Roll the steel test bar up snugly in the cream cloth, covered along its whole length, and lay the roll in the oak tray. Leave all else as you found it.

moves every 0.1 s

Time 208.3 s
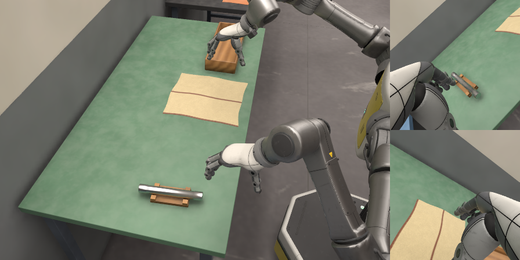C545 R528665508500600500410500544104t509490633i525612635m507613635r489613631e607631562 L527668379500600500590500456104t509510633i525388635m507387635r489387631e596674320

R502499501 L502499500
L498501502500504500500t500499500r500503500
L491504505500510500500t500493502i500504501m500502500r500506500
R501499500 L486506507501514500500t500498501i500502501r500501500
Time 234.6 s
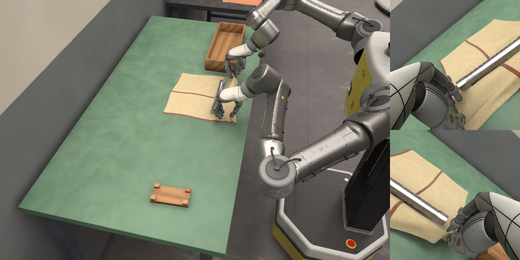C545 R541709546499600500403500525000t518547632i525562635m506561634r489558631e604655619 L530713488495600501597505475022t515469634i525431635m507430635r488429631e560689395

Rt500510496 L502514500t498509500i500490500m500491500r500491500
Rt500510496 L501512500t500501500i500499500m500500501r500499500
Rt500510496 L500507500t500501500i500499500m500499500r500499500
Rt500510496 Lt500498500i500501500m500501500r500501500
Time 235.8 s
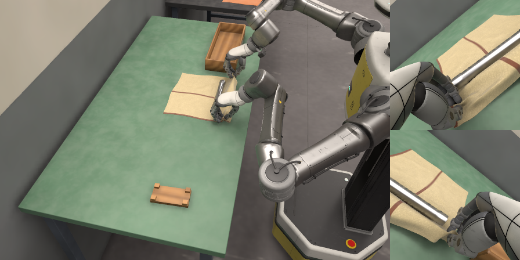C545 R541709546499600500403500525000t518547632i525562635m506561634r489558631e604655619 L528718489495600501597505475004t518454630i524436633m507432633r488432631e561692396

Rt500510496 L499500500t499496499i500504499m500503500r500504500
Rt500510496 L499500500t499496499m500503500
Rt500510496 L499500500t499496499i500503500
Rt500510496 L499500501t499495499i500503500m500503500r500502500
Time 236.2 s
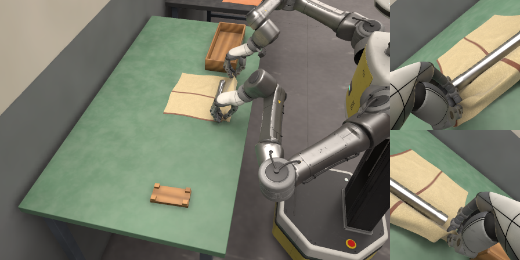C545 R542709546499600500403499525000t518547632i525562635m506561634r489558631e604655619 L528718489495600501597505475001t518454630i524438633m507434634r488436631e561692396

Rt500510496 L498500501t499494498i500504499m500504499r500502500
Rt500510496 Lt500493498r500502500
Rt500510496 Lt500493498i499504499r500502500
Rt500510496 L500500500t500493498
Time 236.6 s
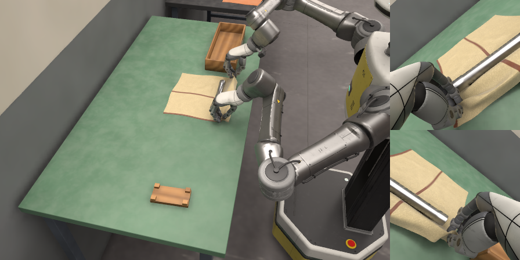C545 R542709546499600500403499525000t518547632i525562635m506561634r489558631e604655619 L527717489495600501597505475001t518454631i524439634m507435634r488439631e560692396

Rt500510496 Lt500492497m500505499
Rt500510496 Lt500492497i500505498r500501500
Rt500510496 L501498500t500492497
Rt500510496 L501494500t500492497
Rt500510496 L499489500500500498500t500491497
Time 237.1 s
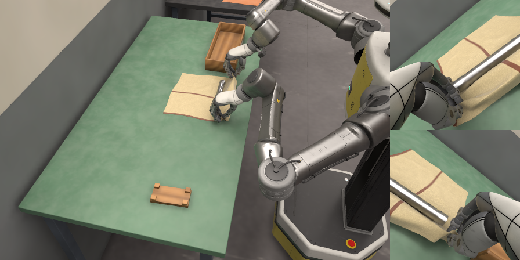C545 R541709546500600500403500525000t518547632i525562635m506561634r489558631e604655619 L527717489495600501597505475000t518454631i525440633m507435635r489440631e560692396

Rt500510496 L498485500499500497500t500492497
Rt500510496 L497482500499500497500t500492497m499506498r500501500
Rt500510496 L496482501499500497500t500491497i499505498
Rt500510496 L498487501t500491497
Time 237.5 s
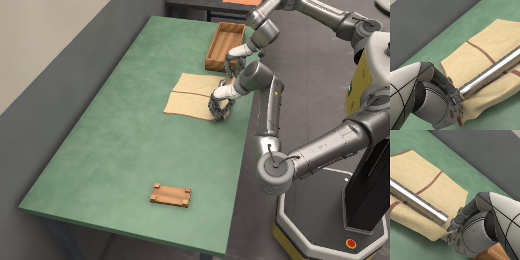C545 R541709546499600500403500525000t518547632i525562635m506561634r489558631e604655619 L526711489499600500597501475000t518454631i525440633m506435635r489440631e558687398

Rt500510496 L500494500t500491497
Rt500510496 Lt500491497i499506499
Rt500510496 Lt500491497
Rt500510496 L501499500t500491496i499507498m500506498r500501500
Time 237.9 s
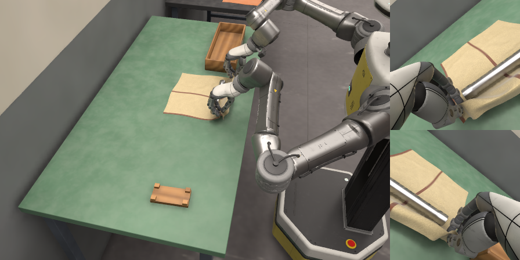C545 R541709546499600500403500525000t518547632i525562635m506561634r489558631e604655619 L525709489500600500597500475000t518454632i525440634m506436635r489441631e558686398

Rt500510496 Lt500490496m500507498r500502500
Rt500510496 Lt500490496
Rt500510496 Lt500489496i498507498
Rt500510496 Lt500489496
Rt500510496 Lt500489496
Rt500510496 Lt501488495i499507497m500507497r500501500
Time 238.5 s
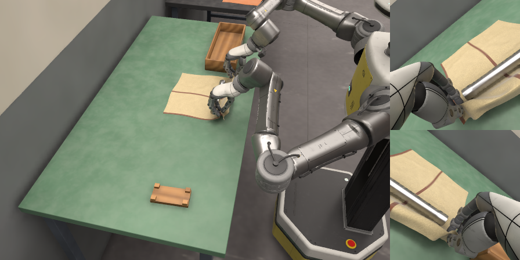C545 R541709546499600500403500525000t518547632i525562635m506561634r489558631e604655619 L525709489500600500597500475000t518454632i524441635m506437636r489443631e558686398

Rt500510496 Lt501488495
Rt500510496 Lt501488495
Rt500510496 Lt501488495
Rt500510496 Lt501488495i499508497
Rt500510496 Lt501488495
Rt500510496 Lt501488495
Rt500510496 Lt501488495
Rt500510496 Lt501488495
Rt500510496 Lt501488495
Rt500510496 Lt501488495
Rt500510496 Lt501488495
Rt500510496 Lt501488495
Rt500510496 Lt501488495
Rt500510496 Lt501488495
Rt500510496 Lt501488495
Rt500510496 Lt501488495
Rt500510496 Lt501488495
Rt500510496 Lt501488495
Rt500510496 Lt501488495
Rt500510496 Lt501488495
Rt500510496 Lt501488495
Rt500510496 Lt501488495
Rt500510496 Lt501488495
Rt500510496 Lt501488495
Rt500510496 Lt501488495
Rt500510496 Lt501488495
Rt500510496 Lt501488495
Rt500510496 Lt501488495
Rt500510496 Lt501488495
Rt500510496 Lt501488495
Rt500510496 Lt501488495
Rt500510496 Lt501488495
Rt500510496 Lt501488495
Rt500510496 Lt501488495
Rt500510496 Lt501488495
Rt500510496 Lt501488495
Rt500510496 Lt501488495
Rt500510496 Lt501488495
Rt500510496 Lt501488495
R495495502499500497500t500510496 L497495501499500498500t501488495
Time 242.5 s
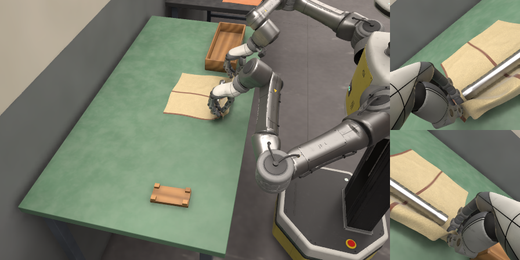C545 R541709546500600500403500524000t518547632i525562635m506561634r489558631e604655619 L525709489500600500597500475000t518454632i525440634m506437636r489443631e558686398

R485487505498500493500t500510496 L490487502498500493500t501488495
R475487508497500489500t500510496 L480486505497500489500t501488495
R469495509496500486500t500510496 L471493508497500486500t501488495
R468506509496500485500t500510496 L468505509496500485500t501489495
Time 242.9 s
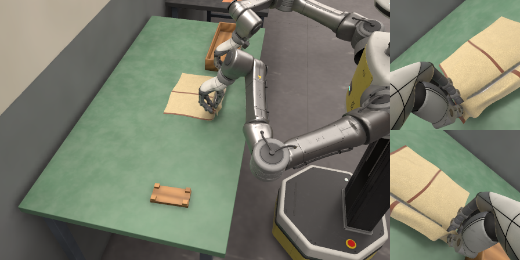C545 R532705549515599496404515524000t518547632i525562635m506561634r489558631e601654615 L518705491515599496596484476000t518454632i525440634m506437636r489444631e554681404

R471516508496500486500t500510496 L471515508496500486500t501489495
R479520506497500489500t500510496 L479520506497500489500t500489496
R488520504498500493500t500510496 L488519504498500493500t501488496e497503513
R495515501499500497500t500510496 L495515502499500497500t500489496
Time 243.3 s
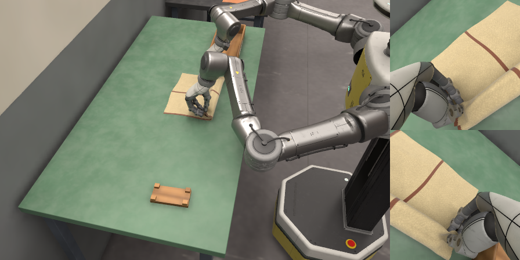C545 R523714551533594491409534523000t518547632i525562635m506561633r489558631e595660609 L508713494533594491591466477000t518453632i525440635m506443633r489444631e551681413

R499510501t500510496 L499510500t501489496
R501505500t500508497i499493498m500499500r499501500 L501505500t500491496i499507497m501500500r500499500
R501502500t499499500i500499499m501503501r499505500 L501502500t499501499i499500499m501495501r500494500
Rt498488502i500506500m501507501r500509500 Lt498512502i500493500m500490502r500492500
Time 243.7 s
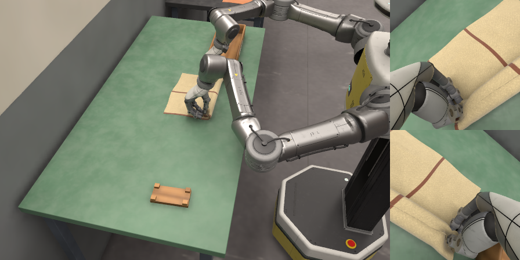C545 R523716551533594491409534523000t518546632i525562634m506563634r488562631e594662608 L508716494533594491591466477000t518454632i525439634m507439634r489440631e552682413

Rt497485503i500508501m500508502r500509500 Lt497516503i500491501m500489502r500491500
Rt498486502m500506501r500507500 Lr500492500
Rt499494501 Lr500494500
Ri500503501 Lr500497500
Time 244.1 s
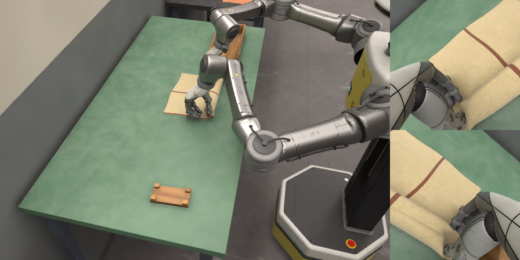C545 R523716551533594491409534523021t515532634i525568635m507569635r488570631e594662608 L508716494533594491591466477021t515468635i525432635m506431635r489431631e552682413

Li500497501m500499500
R501495500t500499499i501505500m500503500r500502500 L501495499501500501500t500502500i500495501m500497500r500498500
R502488501501500502500 L501488498501500503500
R503478501502500505500t500498500 L502479497501500505500t500502500i500497500r500498500
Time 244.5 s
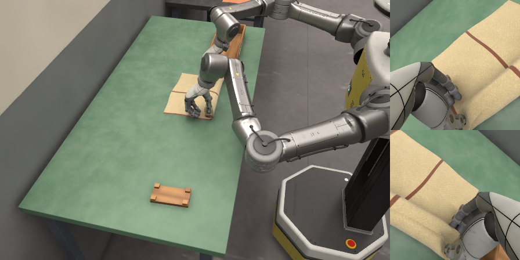C545 R523713551531595492408532523026t515531634i525573635m507572635r488572631e595660609 L507713493530595492592469476026t515470635i525427636m506428635r488428631e552681412

R504471502502500507500t499496500i500502500m500502500r500503500 L503473497502500506500t500503499i500498499m500497500r500497500
R503468504502499508500t499496500i499503500m500503500r500504500 L505470496502500508500t500502500m500498500
R502468507502498508500t499496500i499503500m500504500r500504500 L506469494502500510500t499504500i500497500m500496500r500496500
R502469510502497509500i500502500 L508469492503500512500i500498500m500498500
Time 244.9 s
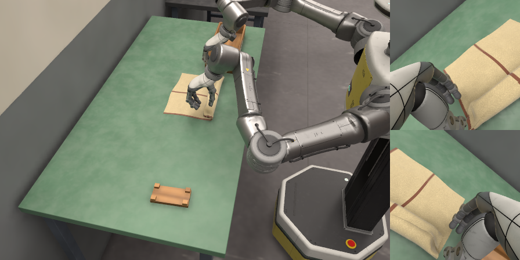C545 R523700554519598495405520522034t515526634i525576635m507576635r488576631e598653612 L509701491517598495595482476033t515474634i525425635m507425635r488424631e552677408

R502470513502495510500t499496500i500504500m500504500r500504500 L510470491504500512500t499505500i500496500m500496500r500496500
R503473517502494509500i500503500r500503500 L511473491503500511500t500502500i500498500m500498500r500498500
R502477523501495508500t499495500i500505500m500505500r500505500 L510477492502500510500t499504500i500496500m500496500r500496500
R501483529501495507500t500498500i500502500m500502500r500502500 L507484495502500507500
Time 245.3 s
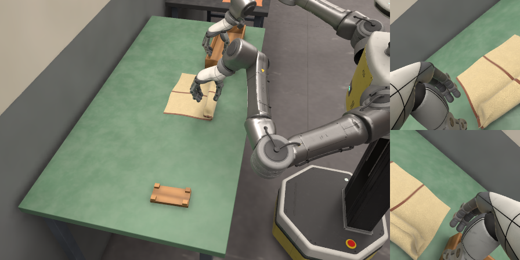C545 R523689562506600499401507515043t514521634i525581635m507581635r488581631e605649619 L512690488501600500597499475041t514478634i525421635m507421635r488420631e555674401

R501489535501494505500t499495500i500504500m500504500r500504500 L504492498
R501492536500494503500t500498500i500502500m500502500r500502500
R501493534500495503500t499495500i500505500m500505500r500505500
R502495529500496503500t500498500i500502500m500502500r500502500
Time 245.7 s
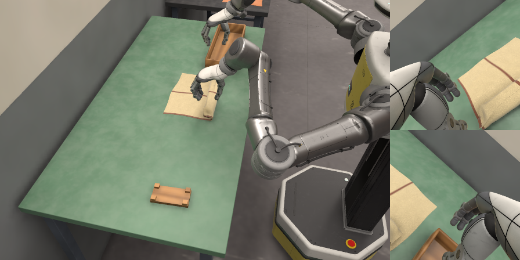C545 R522687575502600500400502508050t513518634i525584635m507584635r488584631e614649627 L512689488500600500597500475043t514479634i525420635m507420635r488419631e555673400

R502495523500497502500t499496500i500504500m500504500r500504500
R501496515500498501500
hold
hold
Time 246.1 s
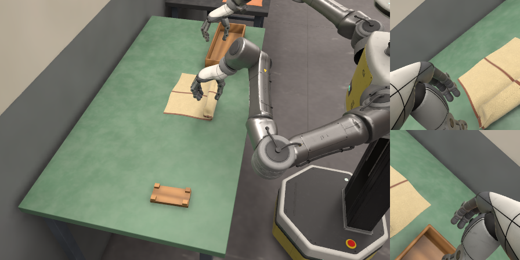C545 R522685582500600500400500504057t513514634i525588635m507588635r488588631e618650630 L512689488500600500597500475044t514479634i525420635m507420635r488419631e555673400

hold
L501499500
hold
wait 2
R502499499
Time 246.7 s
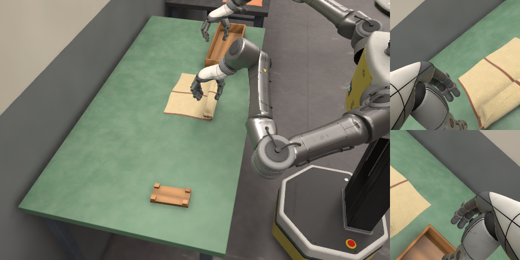C545 R522686582500600500400500504057t513514634i525588635m507588635r488588631e618650630 L512689488500600500597500475044t514479634i525420635m507420635r488419631e555673400

hold
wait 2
Lt500497500i500496500m500499500
Lt503483500i501478499m500486503r500495501
Lt508455493i502456492m500462502r499481501
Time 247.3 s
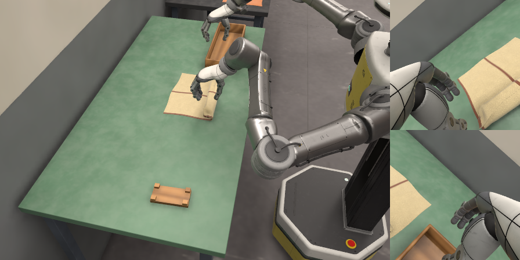C545 R522686582500600500400500504057t513514634i525588635m507588635r488588631e618650630 L512689488500600500597500475044t515474635i525411635m507415637r488417632e555673400

Lt513434478i503440476m499439490r496447491
Lt513439469i503453473m498440477r494443482
Lt509462475i501478483m498459475r495459479
Lt504485488i500492492r497483487
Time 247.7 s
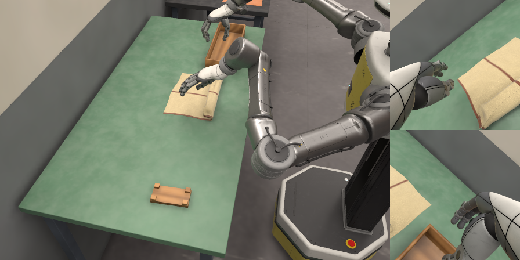C545 R522686582500600500400500504057t513514634i525588635m507588635r488588631e618650630 L512689488500600500597500475041t528406611i529351611m505348622r483360620e555673400

Lt501495495i500495495m500492492r498490491
Lt501496496
L501500500r499495495
L501503504500498502500r500497497e499499502
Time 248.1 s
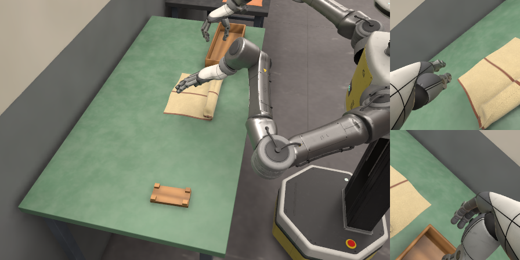C545 R522686582500600500400500504057t513514634i525588635m507588635r488588631e618650630 L512689488500600500597500475040t530396602i529345604m505335610r481345607e555673400

L502508511502494504500e497498507
L505514520504490507500e495501513
L508520528506488510500e494503516
L512523534509488513500e493503520
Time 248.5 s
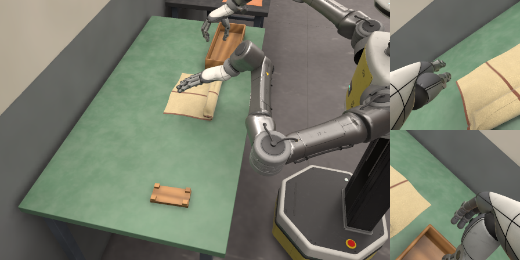C545 R522685582500600500400500504057t513514634i525588635m507588635r488588631e618650630 L513695496490599505599510488040t530395601i529345604m505335610r481344605e553673405

L518524538513489514500e493502521
L526525540517492514500e493502524
L532524539520495513500e494501521
L537522535522499510500e495501520
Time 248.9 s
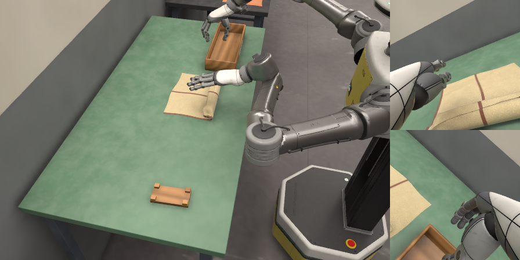C545 R523686582500600500400500504057t513514634i525588635m507588635r488588631e618650630 L522705513468592524595531505039t530395601i529345605m505335610r481344605e550673414

L539518530522502507500e496500518
L538516523520504504500e497500517
L533511516516504502500e498498513
Re497504499 L525508509511503500500e498499508
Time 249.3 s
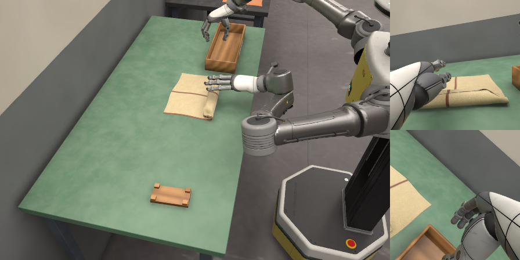C545 R523686582500600500400500504057t513514634i525588635m507588635r488588631e618650630 L537712525462578549592537512039t530395601i529345605m505335610r481344605e549673422

L514503504507502499500e499497502
L505502501e500500500
hold
hold
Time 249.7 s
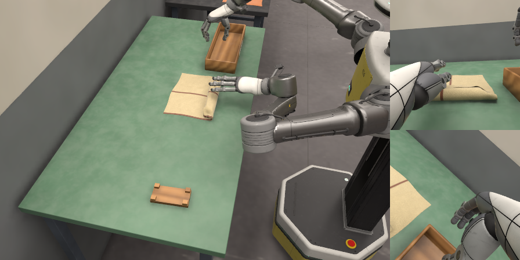C545 R522685582500600500400500504057t513514634i525588635m507588635r488588631e618651630 L540713527463575555592536512039t530395601i529345605m505335610r481344605e548672423

hold
hold
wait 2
L501499498
hold
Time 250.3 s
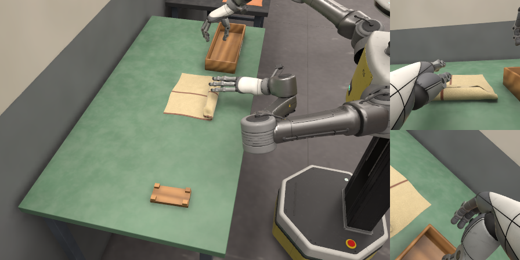C545 R523686582500600500400500504057t513514634i525588635m507588635r488588631e618651630 L540713526464575555593536512039t530395601i529345605m505335610r481344605e549673423

hold
hold
L501512499
L501525500500501500500
L501526500e502518501
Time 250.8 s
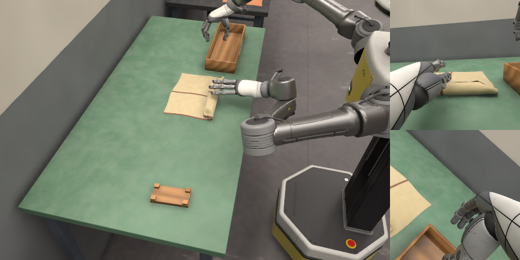C545 R523686582500600500400500504057t513514634i525588635m507588635r488588631e618651630 L540718527464576555593536512039t530395601i529345605m505335610r481344605e549677423

L499519499e501509501
L493510501
L485505503
R500499499 L477503505r496504505
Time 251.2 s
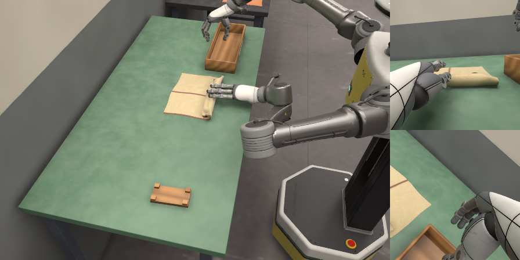C545 R523685582500600500400500504057t513514634i525588635m507588635r488588631e618651630 L537723527464575555592537511039t530395601i529345605m505335610r484340601e549679423

L471503506500500499500r496505506e500495498
L469504507498500499500r496505506e499493500
L469505506497501500500r496506507e499493503
L469505505495501500500r496506506e499492503
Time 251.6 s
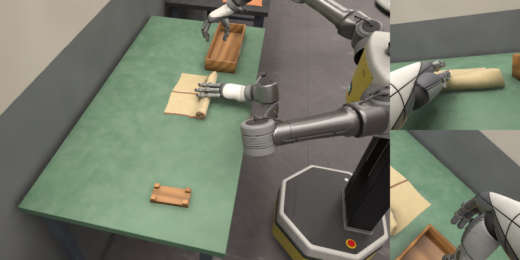C545 R523686582500600500400500504057t513514634i525588635m507588635r488588631e618651630 L525724530463577552592538509037t531393598i529345605m505335610r481343604e549676423

L467506504493501500500t499503504r497505505e498489507
L466506504491502502500t499505506e498489508
L467505503488502503500t499504505e498489511
L467504502487502504500r501499499e498487514
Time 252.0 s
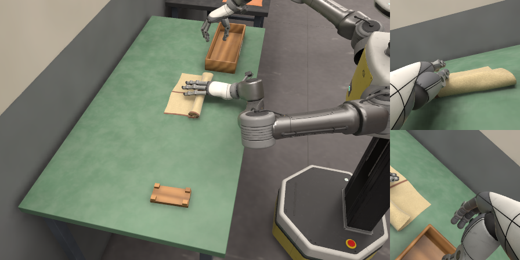C545 R522685582500600500400500504057t513514634i525588635m507588635r488588631e618651630 L510726532461582542591542501035t532390595i529345605m505335610r478347609e548670427

L467505502486503505500t498506508r502497497e497489517
L466504502486503505500t498507509r502497497e498490516
L467503502486502505500t498507509r502498498e499490519
L467504502485502505500t498507508
